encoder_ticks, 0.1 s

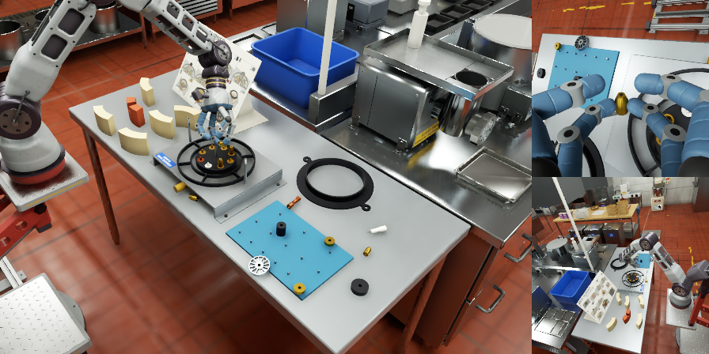R joints 22 35 102 -47 66 -93, 688 -348 207, -42 -55 -72, -28 84 -47, 25, tips 18 -21 131, 18 21 130, -18 14 147, -18 -13 147. Torso joints 432. Base. Camera 25 -1243 1012, 53 55 -65, 74 -68 3
2298,2446,3207,1519,2802,990,25,18,-21,131,18,21,130,-18,14,147,-18,-13,147,432,0,0,2048

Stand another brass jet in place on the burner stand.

2206,2519,3162,1500,2960,903,25,18,-21,131,18,21,131,-18,10,146,-18,-7,145,432,0,0,2048
